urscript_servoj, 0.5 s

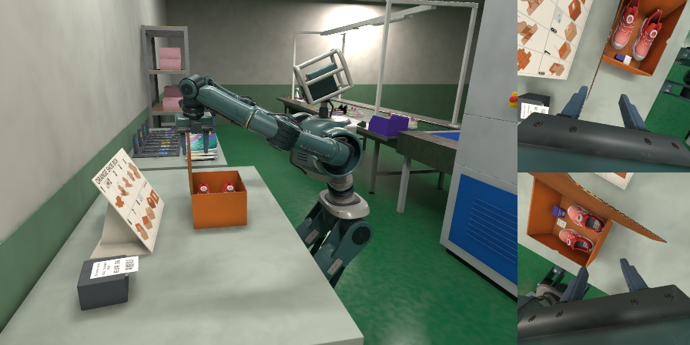R joints 111 38 -82 77 -68 106 6, 499 -188 312, -1 21 -98, 65 -74 -17, 58. L joints 113 33 -85 54 -72 109 -53, 556 243 328, 1 -22 -97, -99 -15 3, 58. Torso joints 337. Base. Camera 548 1326 587, -18 -94 -30, -98 18 1
servoj([1.9410, 0.6583, -1.4277, 1.3363, -1.1794, 1.8500, 0.1007]) # right
rq_move(120) # right
servoj([1.9712, 0.5712, -1.4797, 0.9430, -1.2500, 1.9106, -0.9262]) # left
rq_move(122) # left
set_torso([0.337])
set_base([0.000, 0.000, 0.0000])

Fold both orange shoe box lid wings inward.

servoj([1.9828, 0.5055, -1.5032, 0.9188, -1.2356, 1.9128, -0.8555]) # right
servoj([1.9175, 0.4947, -1.5028, 0.8247, -1.2935, 1.8871, -1.1320]) # left
set_base([0.000, 0.000, -0.0001])
